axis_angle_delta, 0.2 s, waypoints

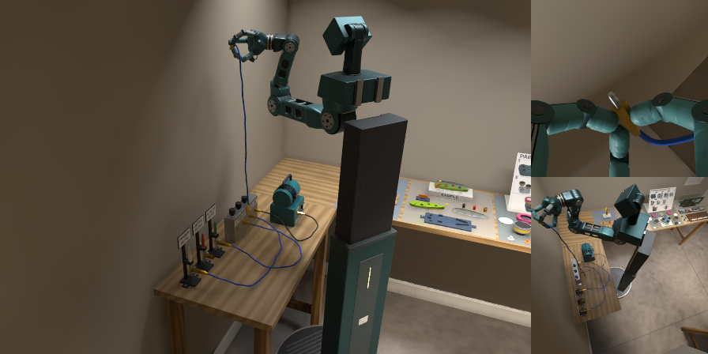R 432 264 1674, 0 100 -1, -100 0 -9, 11, tips 0 -11 132, 17 10 136, -9 5 134. Base. Camera -1116 1014 1930, 78 -46 -43, -50 -86 1

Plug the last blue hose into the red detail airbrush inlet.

position: -1.1 0.5 -3.8; rotation: -0.43 -0.58 0.70 7.4; gripper: 0.0; thumb: 0.0 0.6 -0.5; index: -2.2 -1.2 -1.5; middle: 1.4 -0.8 -1.4
base: 0.0 0.0 0.0
